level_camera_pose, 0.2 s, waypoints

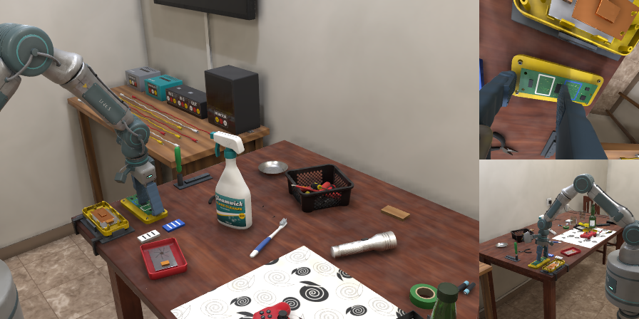R -323 746 1351, -3 98 20, -62 -17 76, 70. Base. Camera 780, -2 42 91, 100 5 0
R419686588497598520438483576070 B500500500

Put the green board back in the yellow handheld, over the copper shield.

R419687588497598520438483576061 B500501500
